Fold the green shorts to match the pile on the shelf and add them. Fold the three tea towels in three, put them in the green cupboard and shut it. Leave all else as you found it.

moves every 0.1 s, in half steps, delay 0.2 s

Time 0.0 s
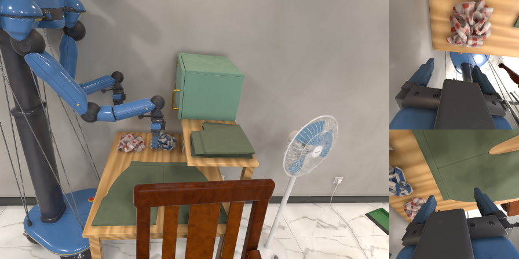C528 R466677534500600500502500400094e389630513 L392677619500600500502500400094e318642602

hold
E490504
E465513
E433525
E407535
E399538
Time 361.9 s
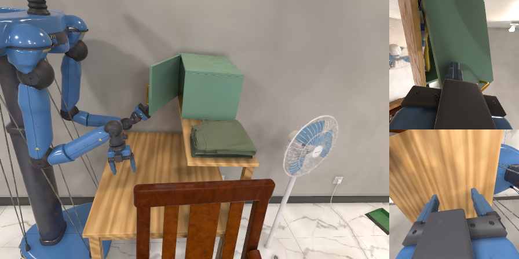C528 R437687478517599502402517489080e356662461 L460639586577438517440421487000e337661569

L549494480499506512500
L545496485499504508500
L541496491498502506500
L538498493498502506500
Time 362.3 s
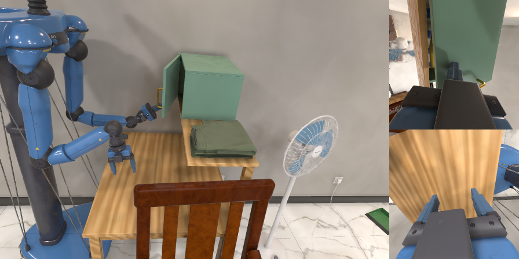C528 R437687478517599502402517489080e356662461 L472638581583446514447416491000e344662570

L532498496498502506500
L526498498
L522498498500502504500
L512498499
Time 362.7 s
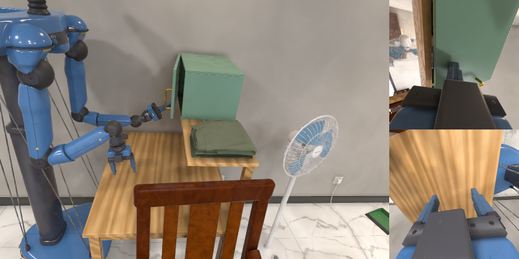C528 R437687478517599502402517489080e356662461 L481637579585450513450414493000e351663571

hold
hold
hold
L500500500
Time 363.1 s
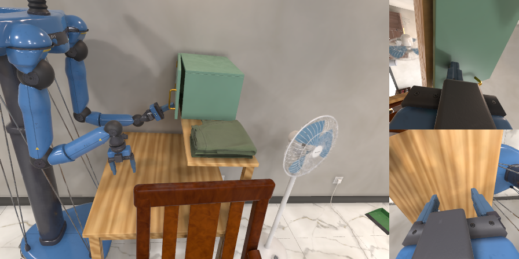C528 R437687478517599502402517489080e356662461 L484637579586451512452413493000e353663571

L508500499
L516498499500500502500
L518498499
L516498501498500502500
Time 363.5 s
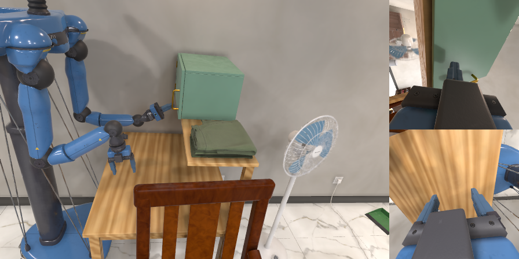C528 R437687478517599502402517489080e356662461 L485637579587451512452413493000e355663571

L514500501
L512500501500500502500
L508498499
L508498501
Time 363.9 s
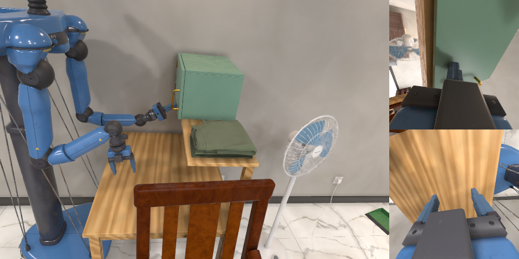C528 R437687478517599502402517489080e356662461 L488637579587453513453412494000e357663571

hold
hold
hold
L494500498
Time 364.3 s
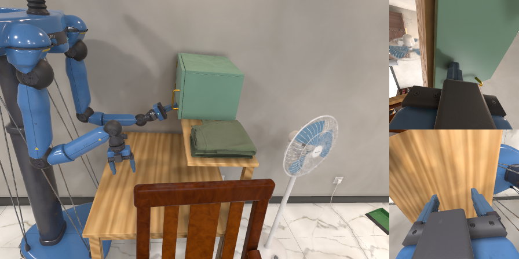C528 R437687478517599502402517489080e356662461 L489637579587453512454412494000e358663571

L478504498500500500520
L454510497
L432516497500500500540
R498498500 L417522496500500500540
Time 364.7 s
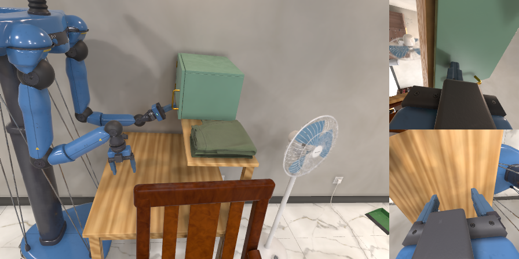C528 R437687478517599502402517489080e356662461 L486638579588453512454412494000e355663571

L411524497500500498540
L416524498500500498540
L424524500500500500540
L440520499500500500540
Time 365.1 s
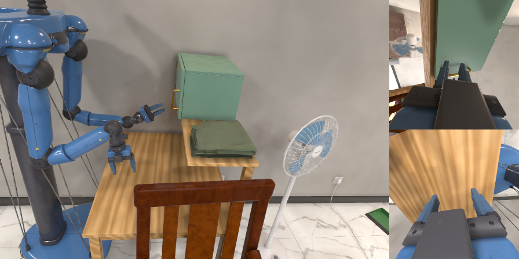C528 R437687478517599502402517489080e356662461 L465643578587453512454412494040e334661571

L456514499
L478506500
L494500500
hold
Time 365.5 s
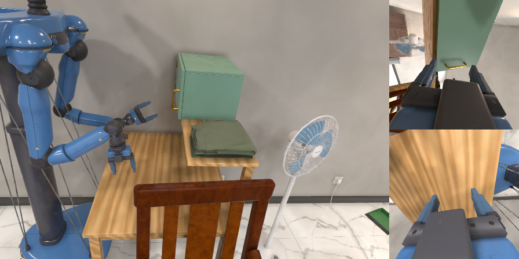C528 R437687478517599502402517489080e356662461 L455647578588453512454411494080e326658571

hold
hold
L500500500
hold
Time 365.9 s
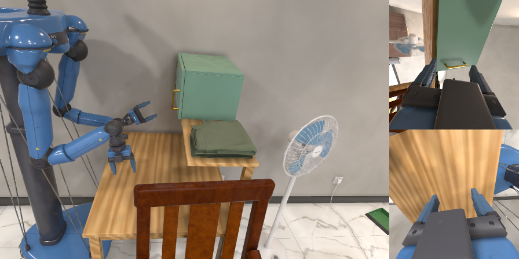C528 R437687478517599502402517489080e356662461 L455647578588453512454412494080e325658571

hold
hold
hold
hold
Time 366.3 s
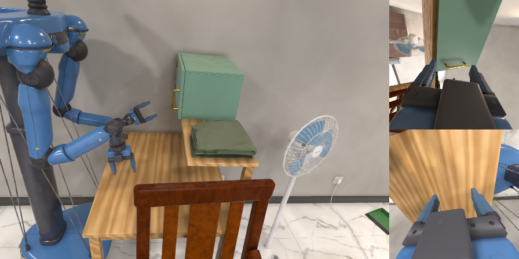C528 R437687478517599502402517489080e356662461 L455647578587453512454412494080e325658571

hold
hold
hold
hold
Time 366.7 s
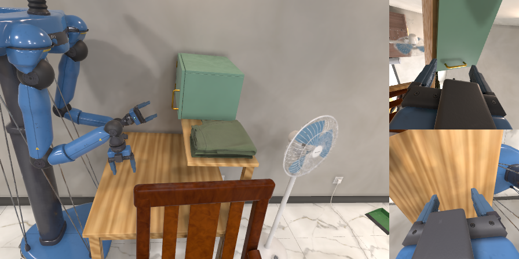C528 R437687478517599502402517489080e356662461 L455647578587453512454412494080e325658571

done
